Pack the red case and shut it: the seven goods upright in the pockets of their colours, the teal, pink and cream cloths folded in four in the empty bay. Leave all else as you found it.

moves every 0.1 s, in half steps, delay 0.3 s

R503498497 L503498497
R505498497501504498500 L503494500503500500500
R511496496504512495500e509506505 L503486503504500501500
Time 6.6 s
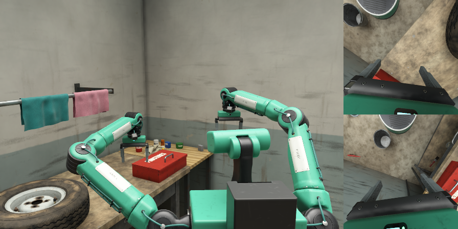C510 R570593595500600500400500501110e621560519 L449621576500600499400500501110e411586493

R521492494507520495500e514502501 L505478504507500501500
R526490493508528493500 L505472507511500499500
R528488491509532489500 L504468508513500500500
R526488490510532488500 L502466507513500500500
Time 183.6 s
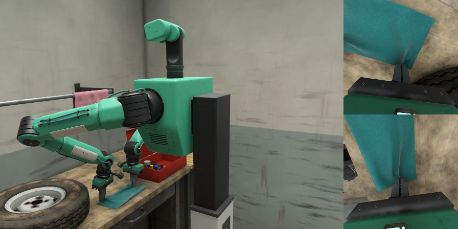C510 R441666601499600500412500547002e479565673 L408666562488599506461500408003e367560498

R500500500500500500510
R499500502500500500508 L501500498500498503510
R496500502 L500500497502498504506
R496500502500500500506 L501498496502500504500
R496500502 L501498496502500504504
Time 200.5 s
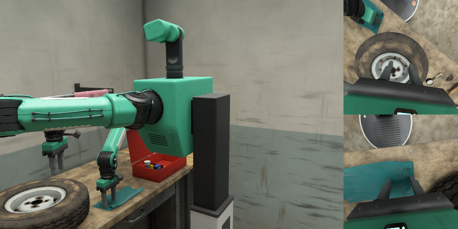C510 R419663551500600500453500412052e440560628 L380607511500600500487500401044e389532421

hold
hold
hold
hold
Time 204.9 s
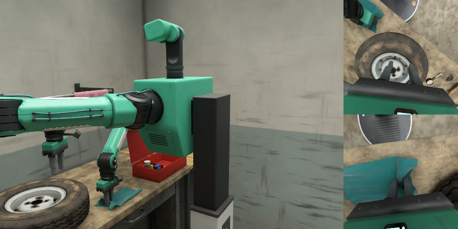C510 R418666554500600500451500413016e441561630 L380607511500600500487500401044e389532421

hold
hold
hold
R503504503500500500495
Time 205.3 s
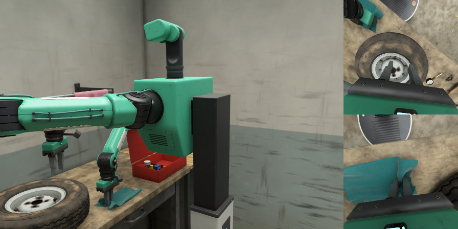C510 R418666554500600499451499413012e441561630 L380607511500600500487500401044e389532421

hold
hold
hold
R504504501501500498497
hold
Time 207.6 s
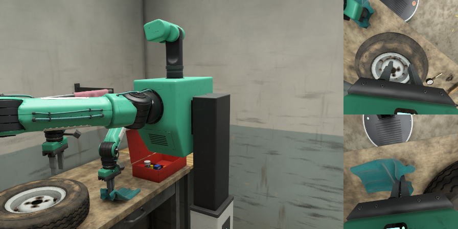C510 R420653558500600500450500414003e442552636 L380607511500600500487500401044e389532421

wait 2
R507484508
R512470517
R517456527499502502500
R522446533
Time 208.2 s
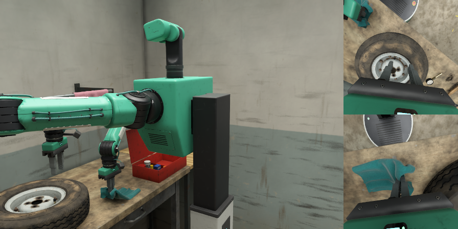C510 R421652558501600500450501414003e442550636 L380607511500600500487500401044e389532421

R525442536
R525444536500502500500
R524446537
R524446540
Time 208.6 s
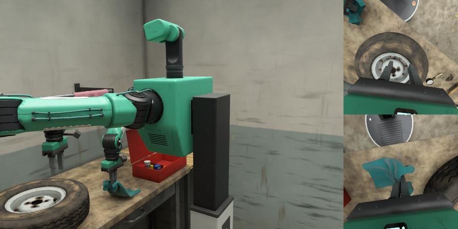C510 R424643564500600500449500414003e445544643 L380607511500600500487500401044e389532421

R526448541
R527450543500502500500
R527450543
R529450544e542458537
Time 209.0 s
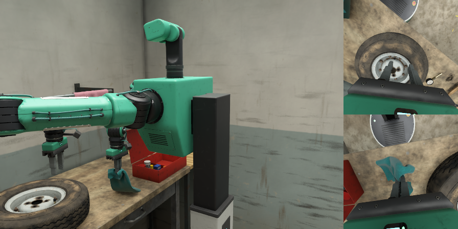C510 R428631572500600500448500415003e452534652 L380607511500600500487500401044e389532421

R529452544e547458538
R528454545500502500500e551464539
R529454547
R529454547
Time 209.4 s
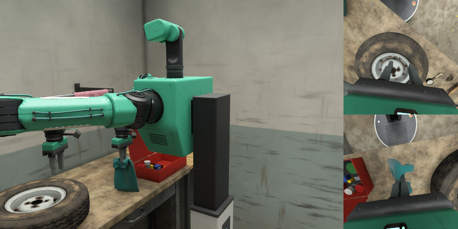C510 R433622580499600500447499415003e461525661 L380607511500600500487500401044e389532420

R532456546
R531458548
R531458548
R531458548
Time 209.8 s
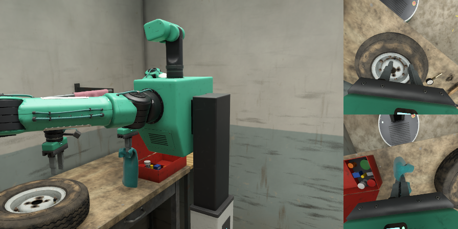C510 R439610591499600500447499415003e473518670 L380607511500600500487500401044e389532420

R532462549e573478528
R534466553
R536474554
R537482556
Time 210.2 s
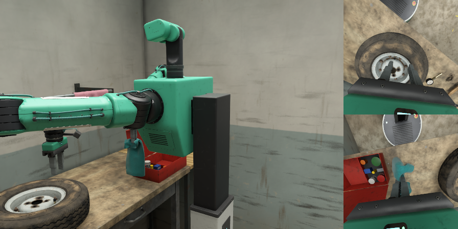C510 R446601602499600500447499415003e488513678 L380607511500600500487500401044e389532420

R539488560
R539494560e586508518
R539496560
R538496559
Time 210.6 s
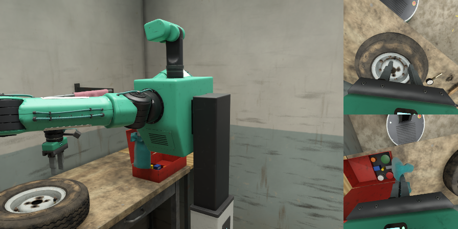C510 R452596612499600500447499415003e507511685 L380607511500600500487500401044e389532420

R538498559
R539498560
R540498558
R539498557e581522496
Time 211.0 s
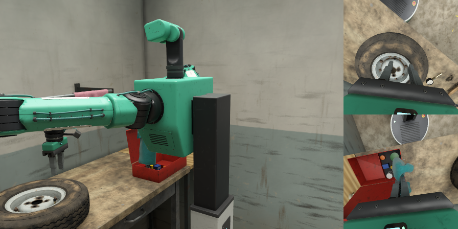C510 R460594626499600499447499415003e527515689 L380607511500600500487500401044e389532420

R539500557
R537502556
R534506553
R531510548
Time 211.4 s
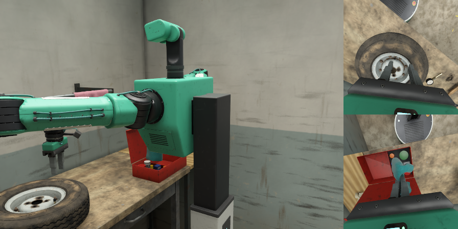C510 R468594639499600499447499415003e547521689 L380606511500600500487500401044e389532420

R529516541
R527518537
R525520536
R526520534
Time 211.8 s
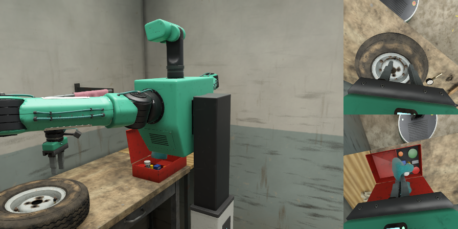C510 R476596652499600499447499415003e562529686 L380606511500600500487500401044e389532420

R521516528
R515510517
R507504508
hold
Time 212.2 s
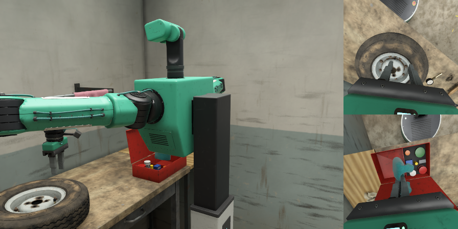C510 R480600660499600500447499415003e571535684 L380606511500600500487500401044e389532420

hold
hold
hold
hold
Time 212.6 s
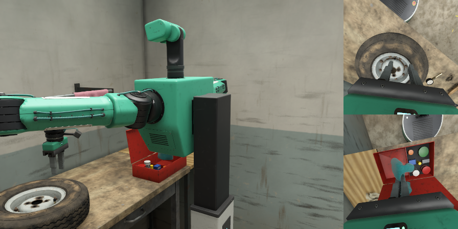C510 R483602663499600500447499415003e574536683 L380606512500600500487500401044e389532421

hold
hold
hold
R501498496
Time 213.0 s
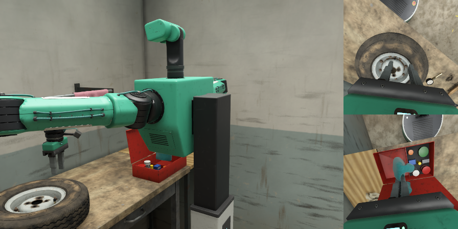C510 R483602663499600500447499415003e574536683 L380606511500600500487500401044e389532421

hold
hold
hold
hold
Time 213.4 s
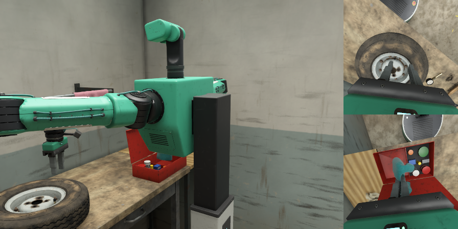C510 R483602663499600500447499415003e574536683 L380606511500600500487500401044e389532421

hold
hold
hold
hold
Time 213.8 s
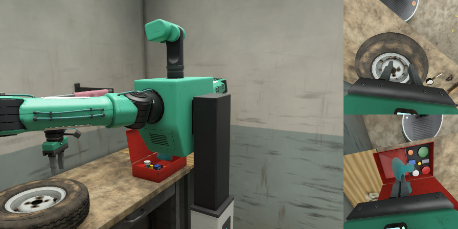C510 R482602663499600500447499415003e574536683 L380606511500600500487500401044e389532421

hold
hold
hold
hold
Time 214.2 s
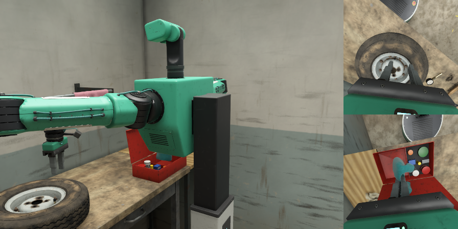C510 R482602663499600500447499415003e574536683 L380606511500600500487500401044e389532421

hold
R500510497
R499524494
R501538493501500498500
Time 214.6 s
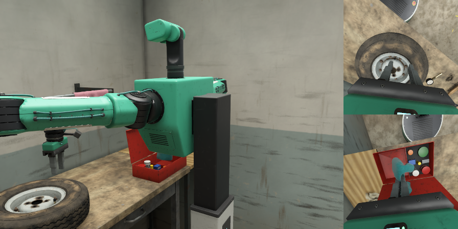C510 R482602663499600500447499415003e574536683 L380606511500600500487500401044e389532421

R501546493e482506509
R501548493e485512509
R501546493e484508507
R503540497
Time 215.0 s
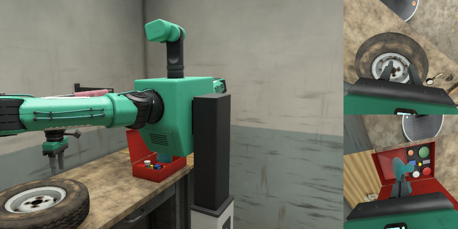C510 R482606662500600500447500415003e572536683 L380606511500600500487500401044e389532421

R504536501
R509530508
R513524516
R518518522
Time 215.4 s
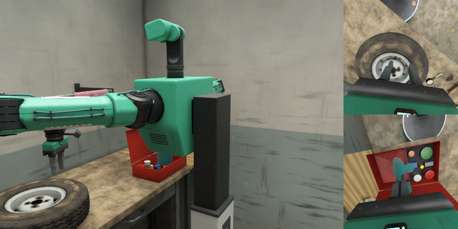C510 R482616661500600500447500415003e569538685 L380606511500600500487500401044e389532421

R520514526
R520516526
R520518526
R518522525
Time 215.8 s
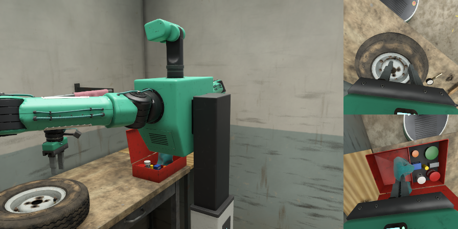C510 R484623665500600500447500415003e571539684 L380607511500600500487500401044e389532421

R518524525
R518526525
R520526524
R517526524
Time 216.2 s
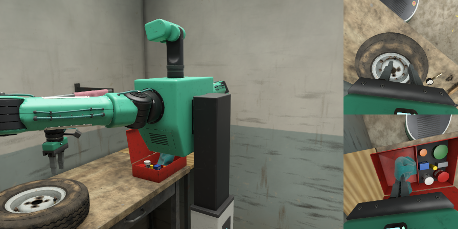C510 R488628671500600500447500415003e575540682 L380606511500600500487500401044e389532421

R518528522
R516528521
R516528521
R516530521
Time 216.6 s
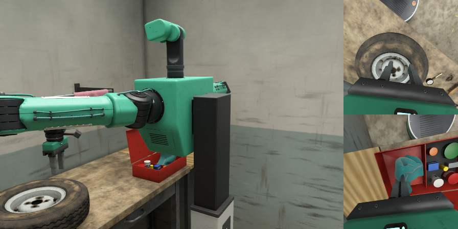C510 R492634677500600500447500415003e577541681 L380606511500600500487500401044e389532421

R515528520
R511522514
R510514510
R505506504
